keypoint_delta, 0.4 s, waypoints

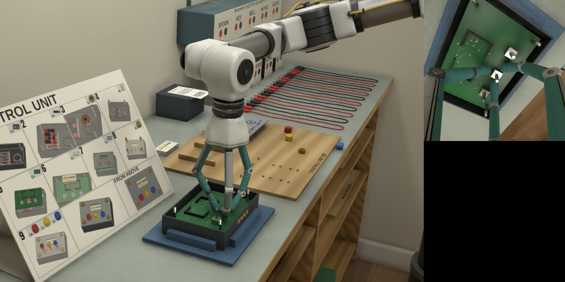R 49 569 1045, 1 100 -1, 92 -1 -40, 19, tips 0 -13 198, 16 9 198, -14 8 198. Base. Camera 616, 2 37 93, 100 -5 0

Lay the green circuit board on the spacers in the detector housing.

R500476502496499502504499499t500500500i500501500m498501501 B500500500
